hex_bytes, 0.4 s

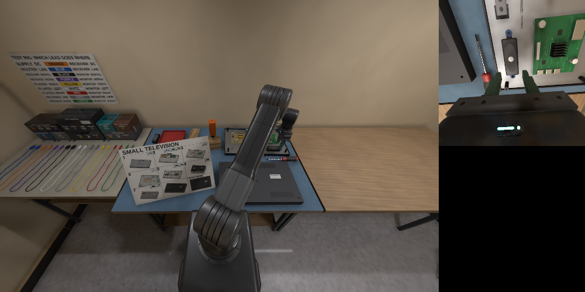R 400 684 698, 0 100 0, 2 0 100, 45. Base. Head 0 45. Camera 757, 0 71 71, 100 0 0

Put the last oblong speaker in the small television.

7FD7FE7C280080080096C7FF808801800800
